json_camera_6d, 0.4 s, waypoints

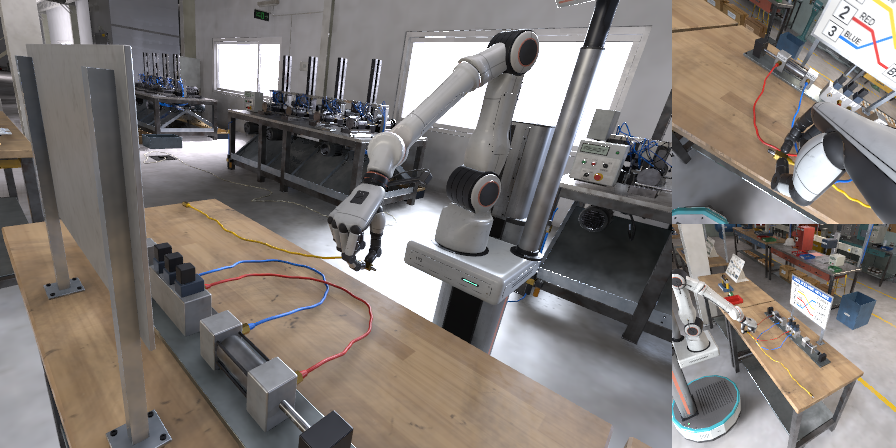R 64 103 851, 4 95 31, -67 26 -70, 2, tips 25 48 154, 27 79 156, 9 64 89, -14 60 80, -31 59 72. Base. Camera 445, 11 -93 -35
{"arm": {"position": [0.064, 0.103, 0.851], "rotation": [0.741, 0.180, -0.648, -0.671, 0.256, -0.696], "gripper": 0.002, "thumb": [0.025, 0.048, 0.154], "index": [0.027, 0.079, 0.156], "middle": [0.009, 0.064, 0.089], "ring": [-0.014, 0.060, 0.080], "little": [-0.031, 0.059, 0.072]}, "base": [0.000, 0.000, 0.000]}

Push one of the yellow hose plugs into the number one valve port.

{"arm": {"position": [0.049, 0.063, 0.827], "rotation": [0.546, 0.222, -0.808, -0.838, 0.125, -0.532], "gripper": 0.000, "thumb": [0.026, 0.056, 0.151], "index": [0.028, 0.072, 0.153], "middle": [0.009, 0.064, 0.089], "ring": [-0.015, 0.061, 0.079], "little": [-0.030, 0.059, 0.073]}, "base": [0.000, 0.000, 0.000]}
